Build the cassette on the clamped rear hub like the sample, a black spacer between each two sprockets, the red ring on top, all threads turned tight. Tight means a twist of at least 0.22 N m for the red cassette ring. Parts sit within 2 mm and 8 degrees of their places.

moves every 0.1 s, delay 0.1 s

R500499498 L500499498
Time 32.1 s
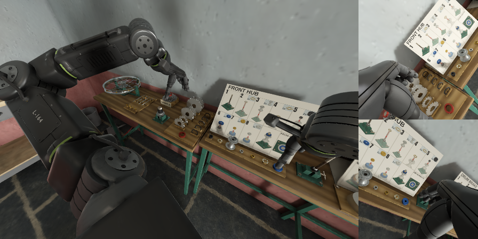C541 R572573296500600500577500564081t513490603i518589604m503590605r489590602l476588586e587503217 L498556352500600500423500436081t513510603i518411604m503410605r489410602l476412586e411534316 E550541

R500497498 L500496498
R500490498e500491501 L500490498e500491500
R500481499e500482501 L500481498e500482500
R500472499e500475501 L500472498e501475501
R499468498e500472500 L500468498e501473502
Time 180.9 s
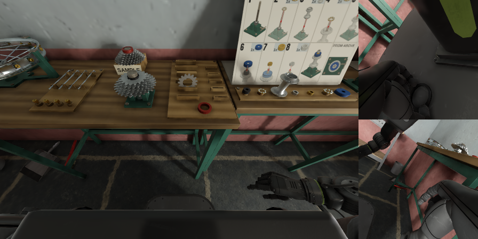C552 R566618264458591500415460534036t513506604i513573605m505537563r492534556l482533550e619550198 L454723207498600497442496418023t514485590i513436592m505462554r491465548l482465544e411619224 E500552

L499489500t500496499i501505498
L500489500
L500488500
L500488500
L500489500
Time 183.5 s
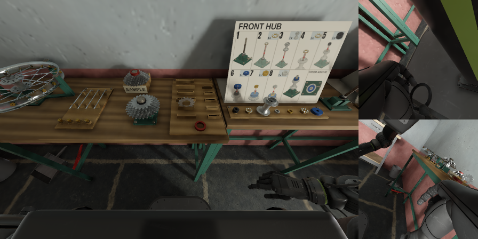C552 R566616264458591500415460534036t513506604i513573605m505537563r492534556l482533550e619551197 L454714207498600497442496418023t514485590i514436591m505462554r491465548l482465544e403616226 E500552

R499472500e500472500 L500472500e500473500
R499473500e500473501 L500473500e500473500
R499474500e500474501 L500474500e501474499
R500473500e500473500 L500473500e500473499
R500473501e500473500 L500473500e500473500
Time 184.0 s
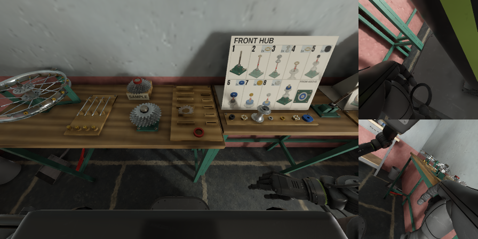C552 R566616264458591500415460534036t513506604i513573605m505537563r492534556l482533550e619550197 L454714207498600497442497418023t514485590i514436591m505462554r491465548l482465544e404616226 E500552

R500473501e500474500 L499473500e500473500
R500473501e500473500 L500473501e500473500
R500473500e500473500 L500473501e501473500
R499472500e500472500 L500472500e501473500
R499472500e500472500 L500472500e500472500
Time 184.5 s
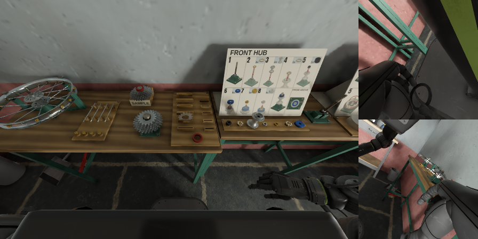C552 R567616264458591500415460534036t513506604i513573605m505537563r492534556l482533550e619551197 L454714207498600497442496418023t514485590i514436591m505462554r491465548l482465544e404616226 E500552

R499473500e500473501 L500473500e501473500
R500473500e501473501 L499473500e501473500
R500472501e500472500 L499472500e500472500
R500472501e500472500 L499472500e500472500
R499471501e500472500 L500472501e500472499
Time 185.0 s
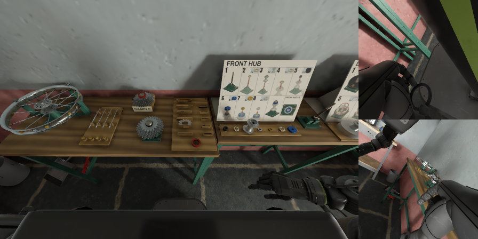C552 R566616264458591500415460534036t513506604i513573605m505537563r492534556l482533550e619551197 L454714207498600497442497418023t514485590i514436591m505462554r491465548l482465544e404616226 E500552

R499472500e500472500 L500472501e500472499
R499472500e500472500 L500472500e501473500
R500472500e500472500 L500471500e500472500
R500471500e500472500 L500472500e500472500
R500472501e500472500 L499472500e500473500
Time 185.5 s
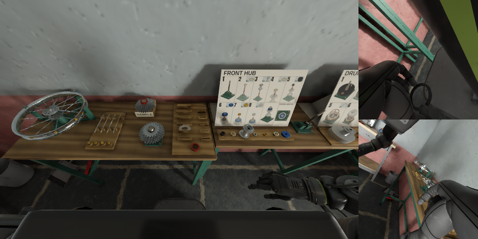C552 R566616264458591500415460534036t513506604i513573605m505537563r492534556l482533550e619551197 L454714207498600497442496418023t514485590i514436591m505462554r491465548l482465544e404616226 E500552

R499474501e501473501 L499475500e501474500
R499478501e502475503 L500478501e504476499
R499482500e502478503 L500482501e505479499
R500487500e501484502 L500487500e504485499
R500492500 L499492500e502491499
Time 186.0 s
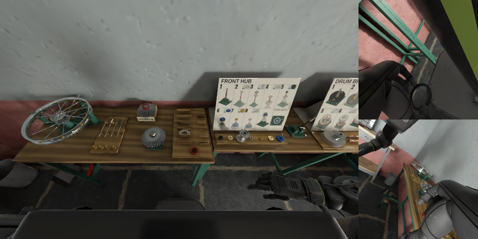C552 R566618264458591500415460534036t513506604i513573605m505537563r492534556l482533550e619551198 L454715207498600497442497418023t514485590i514436591m505462554r491465548l482465544e405617226 E500552

Le500496500
hold
hold
R497500513 L492490510
R494503525 L484480521
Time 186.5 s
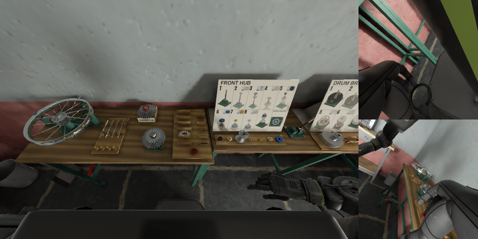C552 R566618264458591500415460534036t513506604i513573605m505537563r492534556l482533550e619550198 L454716207498600497442497418023t514485590i514436591m505462554r491465548l482465544e405616226 E500552

R492504536 L474470532
R492506540e517514542 L469464539
R491505541 L467460543
R492505541 L468458544501501499500
R492505540 L469455543
